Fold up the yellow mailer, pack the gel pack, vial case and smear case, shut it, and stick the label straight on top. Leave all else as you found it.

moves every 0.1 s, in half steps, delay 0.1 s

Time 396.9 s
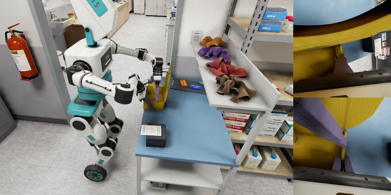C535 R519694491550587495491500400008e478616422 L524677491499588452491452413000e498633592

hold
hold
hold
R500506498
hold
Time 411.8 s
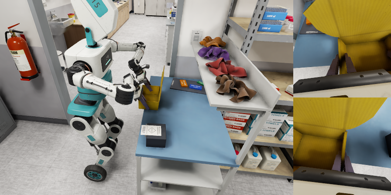C535 R510694492550587494488500401008e478617423 L516687543552586504494508400022e491626616

L502504510510496502490
L502502510510496502490
L502506510511494504490
L502506510511494504491
L502508510513494504492
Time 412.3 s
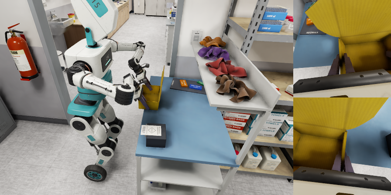C535 R510694492550587495488501401008e478617422 L516686544552585502493506400016e490626617

L502508510515494504492
L502508510515494504492
hold
hold
L502512510515494504493
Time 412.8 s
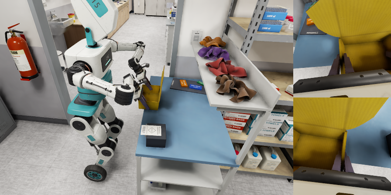C535 R510694492550587496488502401008e477617422 L516685544552585501493506400013e490626618

L501512508515492506493
L501510508515492506494
L503512508515492506494
L503512508
R502502502 L505512505
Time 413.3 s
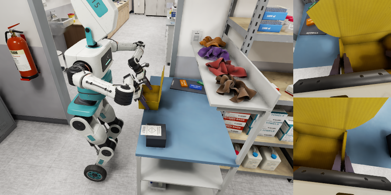C535 R510694492549587496489502401008e477617422 L516685544552585501492506401011e490626618

R510502486 L512512488511494504500
R519502469 L522514470507496505500
R527502455 L529514455505496505500
R529504453500500498516 L531514451503496506495
R529504455 L531512451501498504495
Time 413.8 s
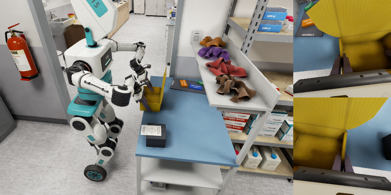C535 R513694485549587495489501401008e475616417 L519686538551586499490504401009e492626614

R530504457 L529512453501498504500
R527502455 L527510449497500505500
R525504456 L525510454496502503500
R516502471 L517508469
R506496489500500502500
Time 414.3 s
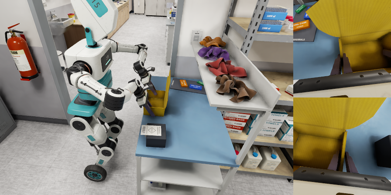C535 R519694474549587496489501401024e467614407 L525687526551586495489501401008e496627605

R496460499504498510500e493466491 Le501500496
R488420504509498517500e483444482
R485406510514496522500e479444481
R491416522518494524492
R510446553521494521500
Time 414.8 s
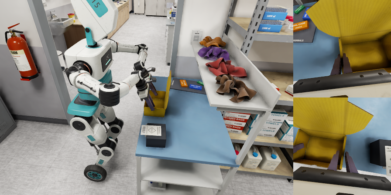C535 R517678475538593504491508401024e464605404 L526687526551586495489501401008e496627604

R525478585525494520486
R532496600527494520500
R534498602527496518487
R534498602527496516500
R534500600529496516495
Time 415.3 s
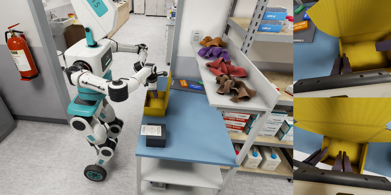C535 R524672499519594528492530405005e472606414 L526687526551586495489501401008e496627604

R531504592526496514500
R525508585520496511500
R516518566511498506500e522518549
R509526545e513514534
R504530524e507514519
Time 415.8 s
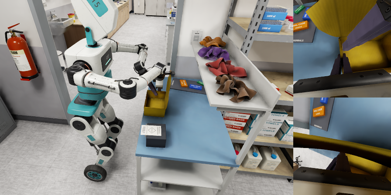C535 R530675522507589545491545411000e481613430 L526687526551586495489501401008e496627604

R501526508502500500500e501512504
R502514502
hold
hold
R502516498
R502524498
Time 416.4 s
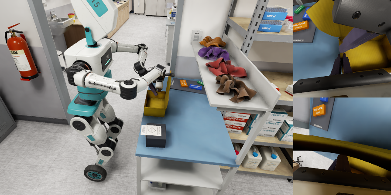C535 R530678524508589546491546412000e482615432 L526687526551586495489501401008e496627604

R501530496 L504508499501500504500
R501536496 L504510499
R499542494 L502510502
R499548494 L503512504503498504510
R499550492 L503514508505498503506
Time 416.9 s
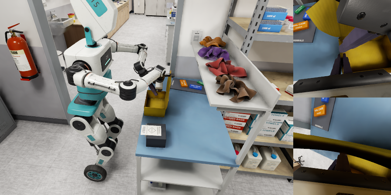C535 R530678524508587548492549413000e482616431 L526687526551586495489501401008e496627605

L504516510505498503500
L504518510
L507506503502498502500
hold
hold
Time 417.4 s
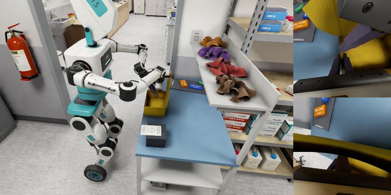C535 R530678524508587549492550414000e481617431 L526689527550586498490503401014e496627603

hold
L504502497500500502510
R496538488 L503502493
R487504472490502502500 L503502493500500500500
R474470449490504502500
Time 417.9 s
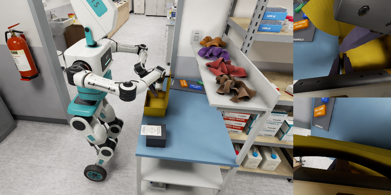C535 R530678523508587548491549413000e481617429 L526689526550587498490503401023e496627602

R473448429498512500500
R469458408501520504500 L496490499498500502500
R472474399501524508500 L488458500494504511500
R474480399501524508510 L483424507491506520507
R476480398502526510507 L489424532492504524500
